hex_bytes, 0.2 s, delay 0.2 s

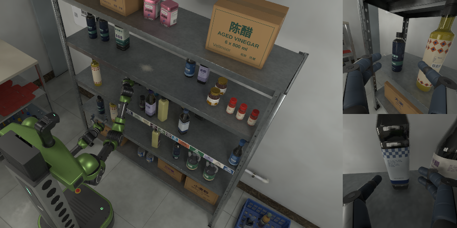R -163 1410 1632, 50 26 83, 86 0 -51, 79, tips 0 -49 146, 12 47 146, -12 47 147. L -460 1703 1468, -12 0 99, 99 0 12, 79, tips 0 49 146, 12 -47 146, -12 -48 146. Base. Camera 2442, 6 74 67, 100 -8 0

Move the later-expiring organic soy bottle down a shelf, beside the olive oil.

8268038A0800800800607800800800800800800800800800800800800800800800615800800800800800800800800800800800800
